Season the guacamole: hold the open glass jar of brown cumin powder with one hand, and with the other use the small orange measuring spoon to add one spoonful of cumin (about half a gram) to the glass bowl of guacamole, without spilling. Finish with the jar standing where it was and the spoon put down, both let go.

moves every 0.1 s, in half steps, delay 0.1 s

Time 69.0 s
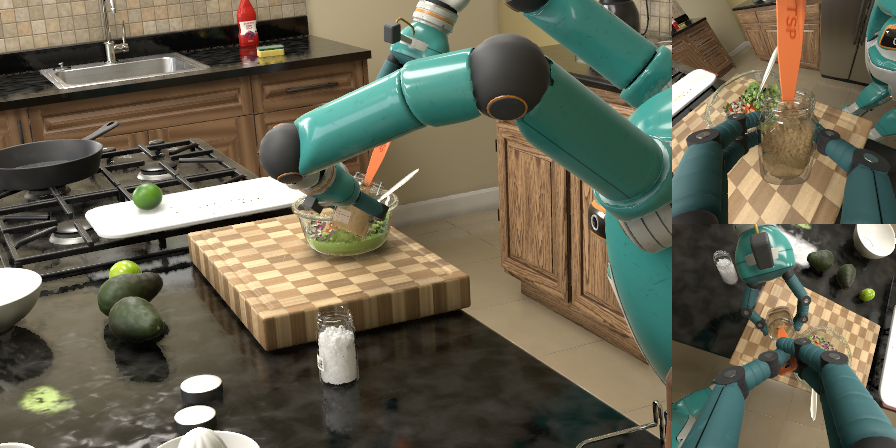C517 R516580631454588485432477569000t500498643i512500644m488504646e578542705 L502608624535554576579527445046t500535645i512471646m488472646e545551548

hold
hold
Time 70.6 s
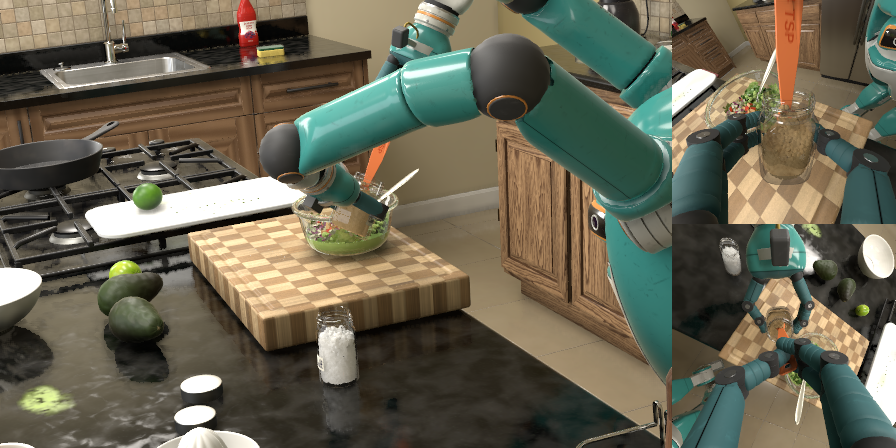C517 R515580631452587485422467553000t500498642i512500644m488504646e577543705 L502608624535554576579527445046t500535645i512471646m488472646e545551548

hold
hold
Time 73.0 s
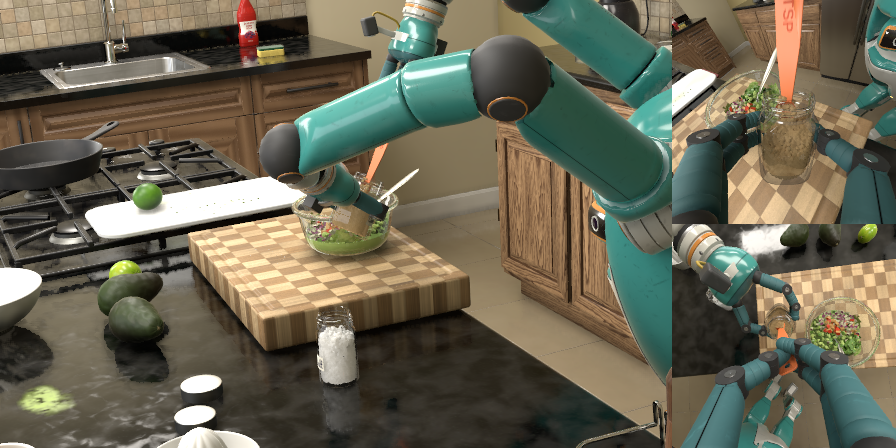C517 R515579633461590482469506595000t500499642i512500644m488504646e578542704 L502608624535554576579527445046t500535645i512471646m488472646e545552548

R502492502491516497500
R511496504486518504500
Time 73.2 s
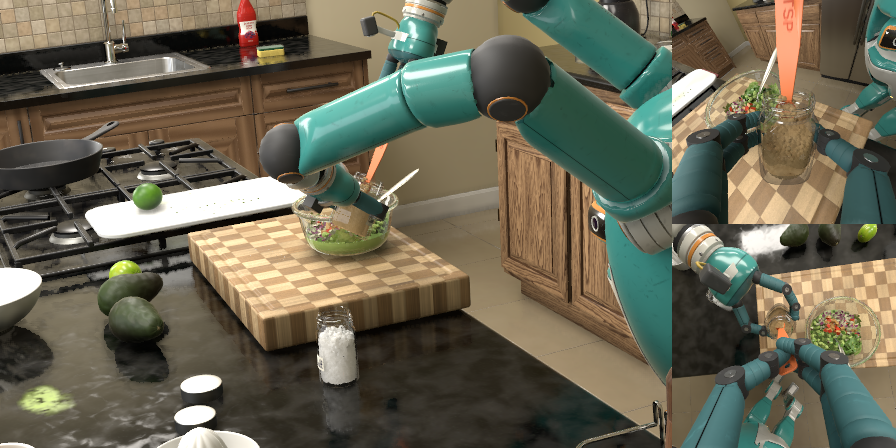C517 R515578633462591481471507595000t500499642i512500644m488504646e578542704 L502608624535554576579527445046t500535645i512471646m488472646e545552548

R519504505484518513500
R526506508483518519500e534478550
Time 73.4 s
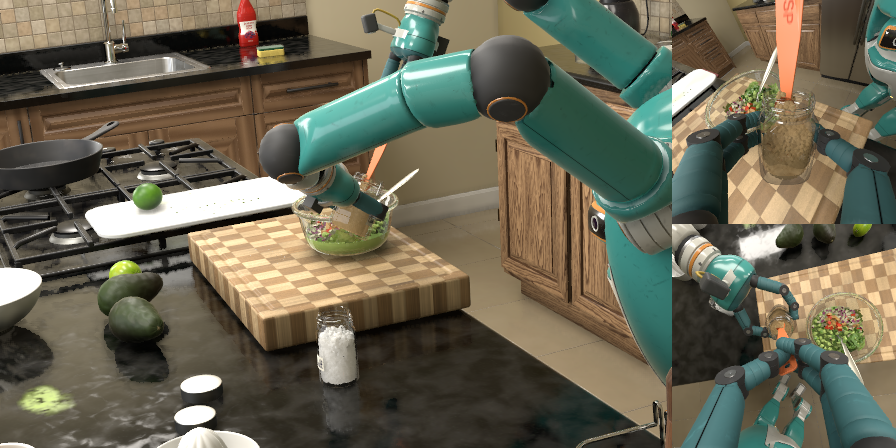C517 R516578633459589480477511597000t500499642i512500644m488504646e579541707 L502608624535554576579527445046t500535645i512471646m488472646e545552548

R528502510483516521500e537476547
R529488516488508514500e535480541
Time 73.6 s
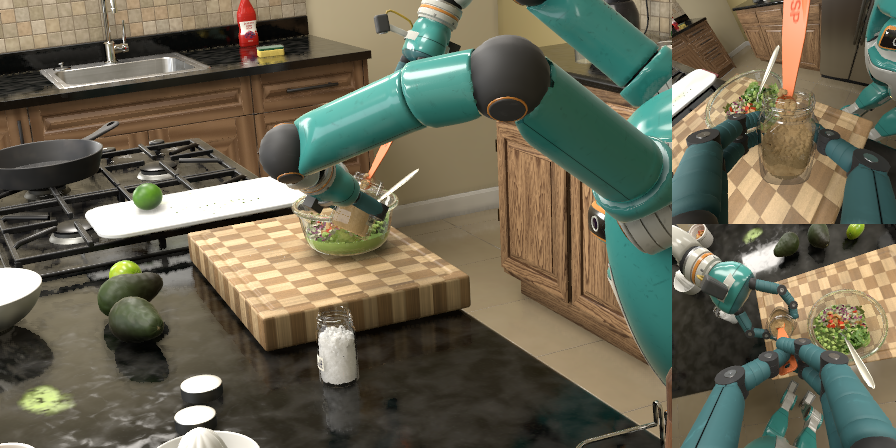C517 R518578634452585477483516597000t500499642i512500644m488504646e582539712 L502608625535554576579527445046t500535645i512471646m488472646e545552548

R528480526495502505500
R523490547
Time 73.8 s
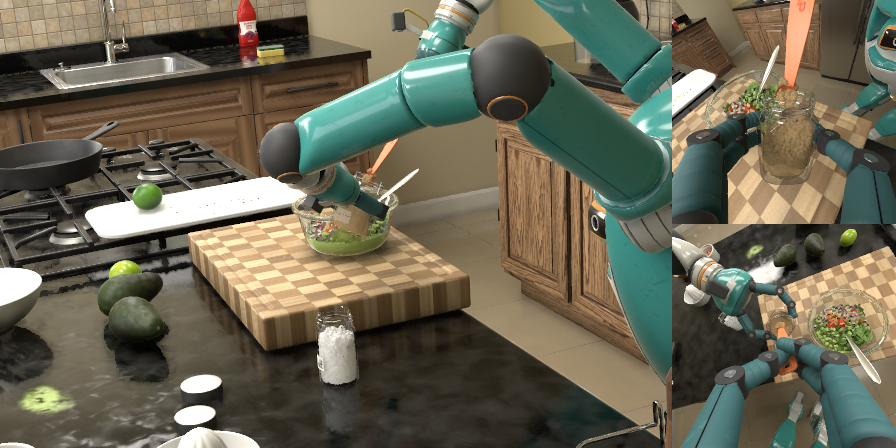C517 R521577635446580475486520597000t500499642i512500644m488504646e586537717 L503608624535554576579527445046t500535645i512471646m488472646e545551548

R518510566500502500500 L500500498
R516520577 L504502485504492497500
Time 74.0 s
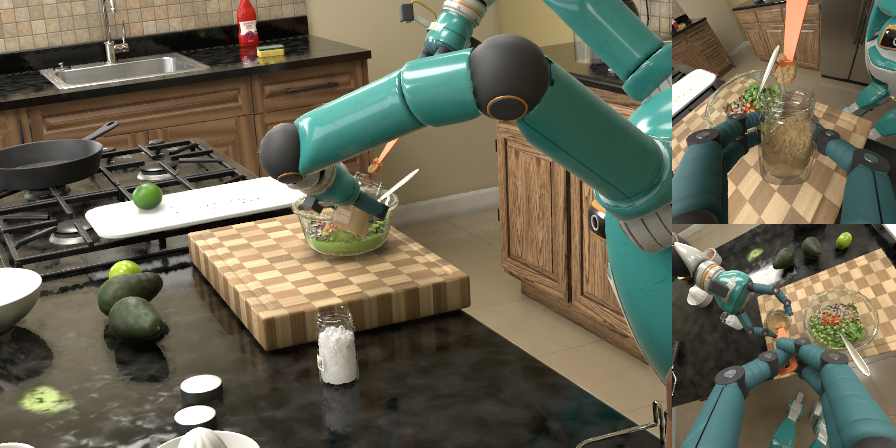C517 R524576642445580475486521597000t500499642i512500644m488504646e590537725 L502608624535554576579527445046t500535645i512471646m488472646e545551548

R518520576500504500500 L508504471509484493500
R514520569e533514556 L512506458513478490500
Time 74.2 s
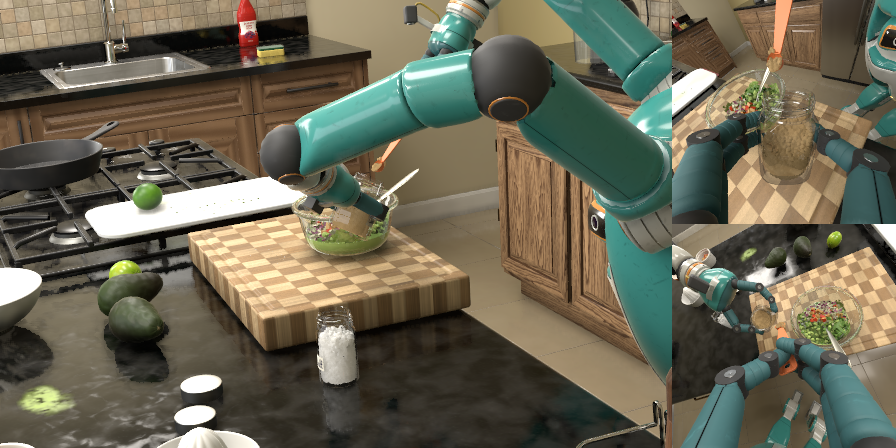C517 R525578648445579475486521597000t500499642i512500644m488504646e591538729 L503608623533553578581527447046t500535645i512471646m488472646e546552546

R510520565502502498500 L513508454513476490500e540528429
R501522561502502498500 L515508455512476488500e544514445
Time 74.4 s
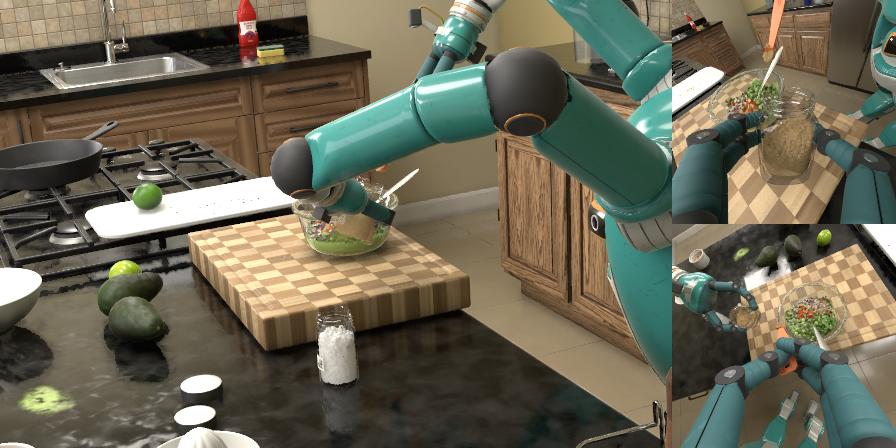C517 R527580656444579476488521597000t500499642i512500644m488504646e595540736 L504609619528549583585526455046t500535645i512471646m488472646e549555538

R488524554503502495500 L516508457514476488500e545494465
R475526546503502493500 L515510453515474490500
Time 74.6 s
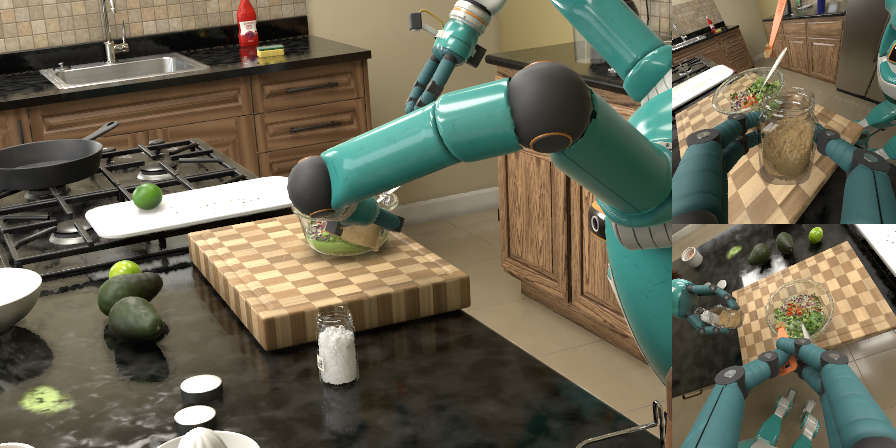C517 R528583662445580476489521597000t500499642i512500644m488504646e598542741 L505610614522543587590524465046t500535645i512471646m488472646e554557531

R464526540503504493500 L514512447515472490500
R454528533505504493500 L516512445516470487500
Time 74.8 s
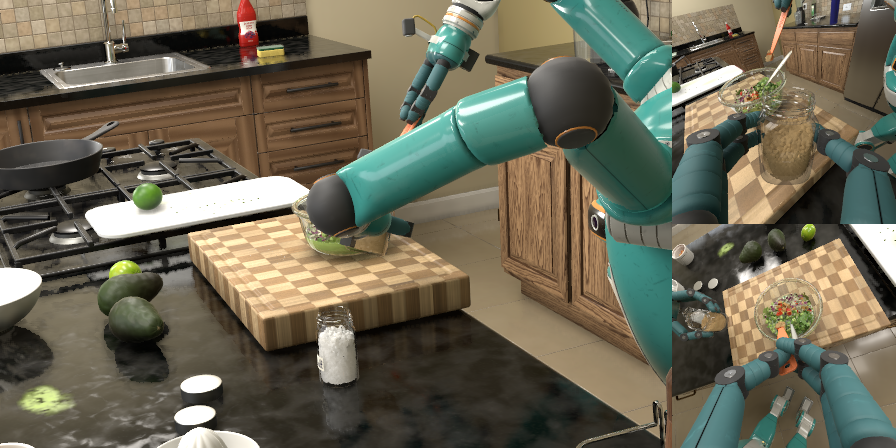C517 R524586669447582478490520597000t500499642i512500644m488504646e597545743 L507611608513536592595522478046t500535645i512471646m488472646e562553529

R452530528507502493500 L520514444516468487500
R457530521509496493500 L522516444515468490500
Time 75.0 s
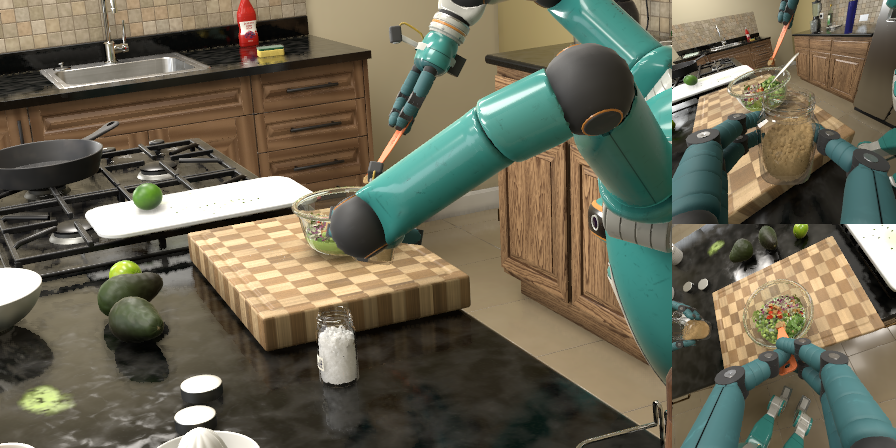C517 R520588672448583480491519598000t500499642i512500644m488504646e595546743 L509612604506531595597519487046t500535645i512471646m488472646e564552529

R469532511515486494500 L526518443515468490500
R480534501522480497500 L528522443515468490500
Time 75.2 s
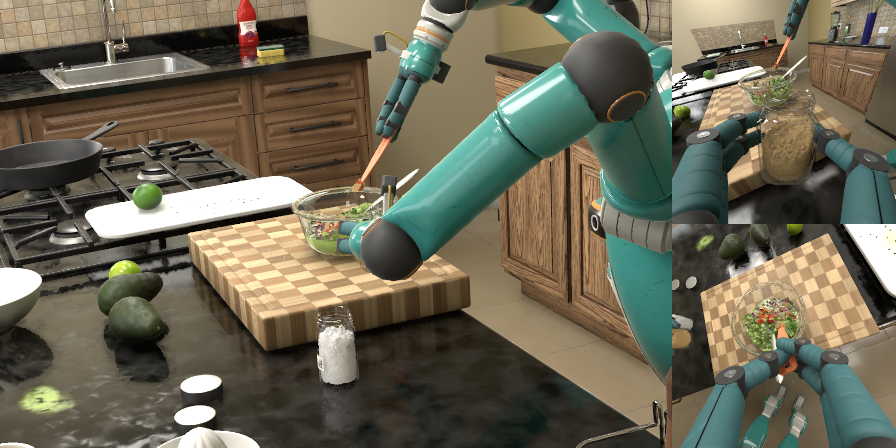C517 R516592674451585482491516598000t500499642i512500644m488504646e592548742 L511614598495526597599515501046t500535645i512471646m488472646e568549529

R487532496522478499500 L530526443513466492500
R493526493520476499500 L534530444511466494500
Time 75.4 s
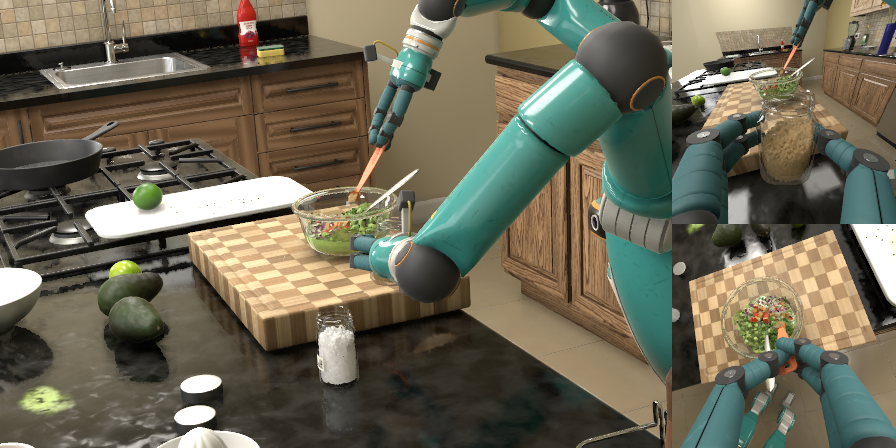C517 R513596674454587485484508598000t500499642i512500644m488504646e589550740 L513616592484521597598511514046t500535645i512471646m488472646e572548529

R497514496521472503500 L538534444511466494500
R502504498520468509500e502496498 L540538445511466494500
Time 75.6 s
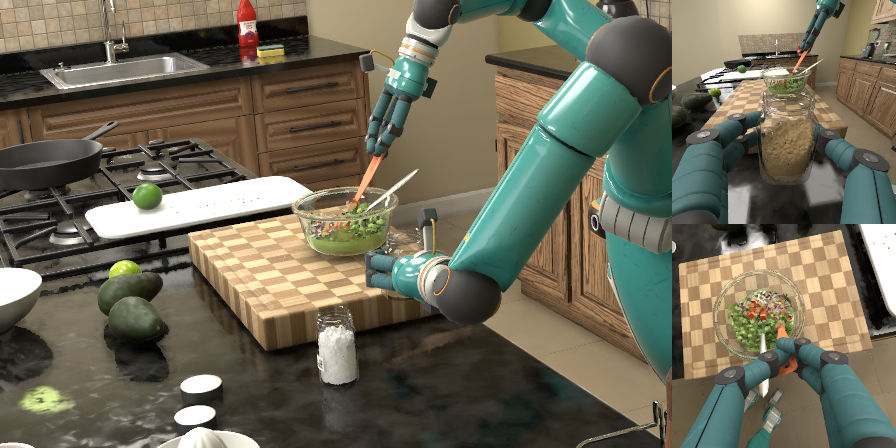C517 R512599674456589488472499596000t500499642i512500644m488504646e586551738 L518620584469516594595507530046t500535645i512471646m488472646e576546529

R504502497520468511500 L542542445509466495500e493508495
R502500498520468509500 L539546450508470497500
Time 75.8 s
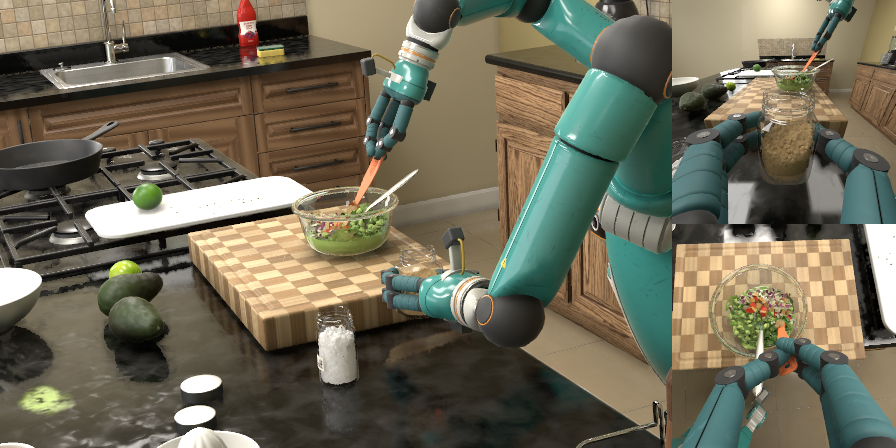C517 R512599674454588489461491592000t500499642i512500644m488504646e587550738 L522624578457513589590504543046t500535645i512471646m488472646e575547528

R502500498520468509500 L527552464506478497500
R502502498520470509500 L515554480504488497500
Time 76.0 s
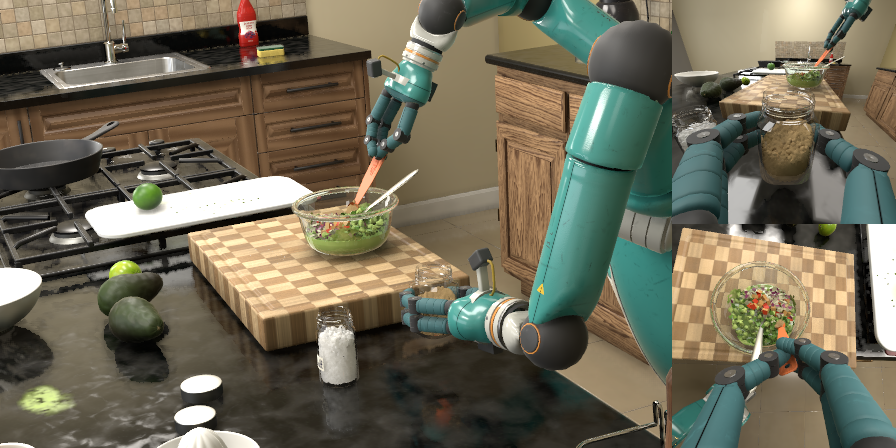C517 R513599673453587490453485587000t500499642i512500644m488504646e587550738 L525627574449511586586502551046t500535645i512471646m488472646e574548527

R502500498520470509500 L507546491502494500500
R504502497519468507500 L502530498500498500500
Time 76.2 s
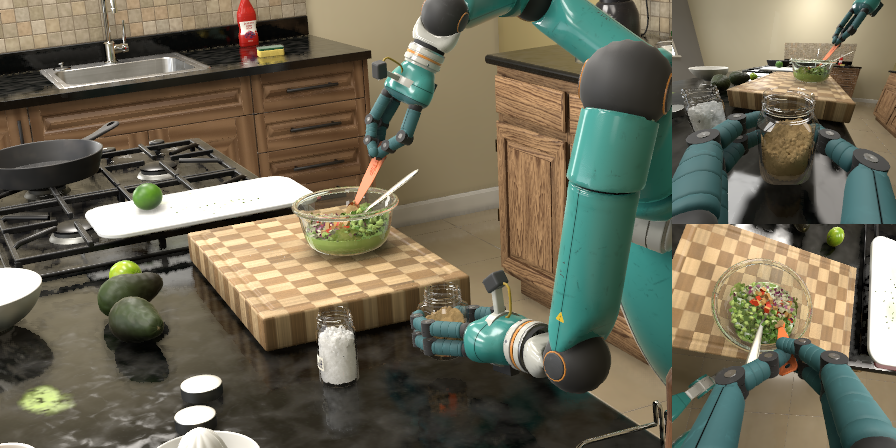C517 R513599673451586491444477580000t500499642i512500644m488504646e587550738 L527633572445510583583500555046t500535645i512471646m488472646e571553525

R502500500518468509500 L498514502
R502502502518468509500
